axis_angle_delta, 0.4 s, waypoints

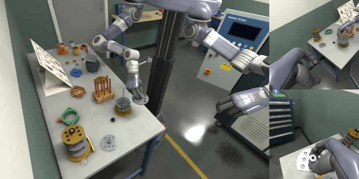R 415 117 1029, -14 39 -91, 94 34 1, 14, tips 15 31 124, 24 59 126, 6 61 125, -10 42 56, -22 42 51. L 423 501 1213, -22 -26 -94, -77 64 0, 36, tips 15 -21 124, 23 -73 126, 6 -72 126, -10 -40 66, -21 -39 60. Base. Camera 958 414 1613, -64 -40 -66, -59 81 8

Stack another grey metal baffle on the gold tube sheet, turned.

right position: 0.1 -3.6 4.0; rotation: 0.01 0.03 1.00 17.1; gripper: 0.0; thumb: 0.3 1.4 -0.5; index: -0.1 -0.7 -0.2; middle: -0.1 -0.6 -0.2; ring: 0.0 0.0 0.0; little: 0.0 0.0 0.0
left position: -0.1 0.0 0.1; gripper: 3.6; thumb: 0.0 -0.1 0.0; index: 0.0 0.0 0.0; middle: 0.1 -0.1 0.0; ring: 0.0 0.0 0.0; little: 0.0 0.1 0.0
base: 0.0 0.0 0.0
